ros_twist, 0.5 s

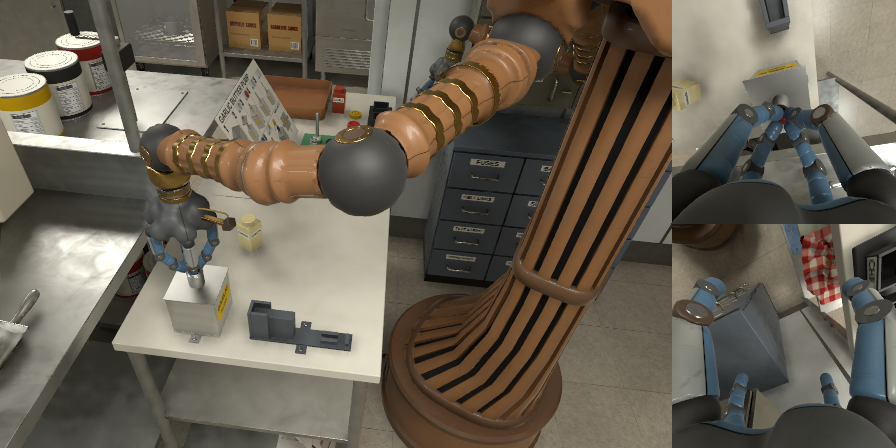R 459 -487 99, 10 0 -100, 73 -68 7, 195, tips 0 -110 179, 109 0 179, 0 109 179, -109 0 179. L 542 664 184, 0 0 -100, -84 54 0, 10, tips 0 13 179, 15 1 179, 0 -16 179, -14 0 178. Base. Camera -80 1126 926, 39 -65 -65, -84 -54 4

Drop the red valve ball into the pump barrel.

right_twist: {linear: {x: 0.000, y: 0.000, z: 0.000}, angular: {x: 0.00, y: 0.00, z: 0.00}}
right_gripper: {position: 0.195}
right_thumb: {thumb_x: 0.000, thumb_y: 0.000, thumb_z: 0.000}
right_index: {index_x: 0.000, index_y: 0.000, index_z: 0.000}
right_middle: {middle_x: 0.000, middle_y: 0.000, middle_z: 0.000}
right_ring: {ring_x: 0.000, ring_y: 0.000, ring_z: 0.000}
left_twist: {linear: {x: 0.000, y: -0.003, z: -0.008}, angular: {x: 0.00, y: 0.00, z: 0.00}}
left_gripper: {position: 0.000}
left_thumb: {thumb_x: 0.000, thumb_y: 0.000, thumb_z: 0.000}
left_index: {index_x: 0.000, index_y: 0.000, index_z: 0.000}
left_middle: {middle_x: 0.000, middle_y: 0.000, middle_z: 0.000}
left_ring: {ring_x: 0.000, ring_y: 0.000, ring_z: 0.000}
cmd_vel: {linear: {x: 0.000, y: 0.000}, angular: {z: 0.000}}
